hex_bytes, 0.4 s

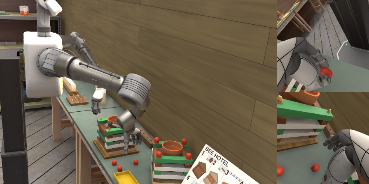R 11 812 1435, 0 100 -1, 43 0 90, 104, tips 8 -15 130, 25 117 132, 7 117 133, -11 118 128. L -224 771 1810, 0 100 0, 18 0 98, 17, tips 16 -32 134, 25 -66 136, 6 -65 135, -12 -60 132. Camera 926, 2 33 94, 100 -7 0

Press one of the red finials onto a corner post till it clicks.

7FD8058028008008000008008008008008008008008008008008008003D56CB698800800800FA77F483C81B8097D98078027F97FF800800800
